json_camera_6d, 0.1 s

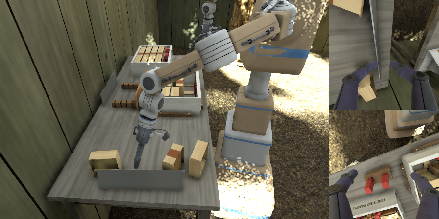R 276 -421 1409, 4 81 58, -47 53 -70, 111, tips 0 -64 146, 0 64 146. L -97 187 761, -24 92 32, -5 31 -95, 25, tips 0 21 146, 0 -21 147. Base. Camera 728, -4 -81 -58
{"right": {"position": [0.276, -0.421, 1.409], "rotation": [0.880, 0.248, -0.405, -0.473, 0.529, -0.704], "gripper": 0.111, "thumb": [0.000, -0.064, 0.146], "index": [0.000, 0.064, 0.146]}, "left": {"position": [-0.097, 0.187, 0.761], "rotation": [0.970, 0.240, 0.032, -0.047, 0.315, -0.948], "gripper": 0.025, "thumb": [0.000, 0.021, 0.146], "index": [0.000, -0.021, 0.147]}, "base": [0.000, 0.000, 0.000]}

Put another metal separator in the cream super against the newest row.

{"right": {"position": [0.276, -0.421, 1.409], "rotation": [0.880, 0.248, -0.405, -0.474, 0.528, -0.705], "gripper": 0.111, "thumb": [0.000, -0.064, 0.147], "index": [0.000, 0.064, 0.146]}, "left": {"position": [-0.097, 0.204, 0.781], "rotation": [0.972, 0.233, 0.025, -0.051, 0.311, -0.949], "gripper": 0.025, "thumb": [0.000, 0.022, 0.146], "index": [0.000, -0.021, 0.147]}, "base": [0.000, 0.000, 0.000]}
